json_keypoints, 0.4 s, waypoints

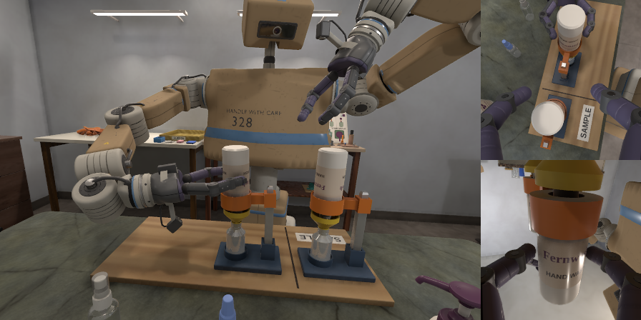R 419 5 194, -46 88 14, -89 -46 -3, 54, tips 0 -36 146, 0 35 147. L 376 141 311, 25 -48 -84, -91 -42 -2, 65, tips 0 41 146, 0 -40 147. Base. Camera 831 123 325, -94 -24 -23, -26 97 3
{"right": {"points": [474.1, -100.6, 177.4, 452.2, 21.8, 194.8, 386.1, -12.4, 192.8], "thumb": [0.0, -35.9, 146.2], "index": [0.0, 35.1, 146.7]}, "left": {"points": [346.2, 198.7, 411.9, 337.4, 122.9, 310.0, 414.3, 158.8, 312.0], "thumb": [0.0, 41.1, 146.0], "index": [0.0, -40.3, 146.7]}, "base": [0.0, 0.0, 0.000]}

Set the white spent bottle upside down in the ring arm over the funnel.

{"right": {"points": [474.7, -102.6, 177.4, 456.9, 22.1, 194.9, 382.4, -16.5, 192.7], "thumb": [0.0, -40.4, 146.2], "index": [0.0, 40.2, 146.7]}, "left": {"points": [346.8, 199.0, 411.1, 337.8, 122.7, 309.6, 415.0, 158.8, 311.3], "thumb": [0.0, 41.2, 146.1], "index": [0.0, -40.7, 146.7]}, "base": [0.3, 0.1, 0.000]}
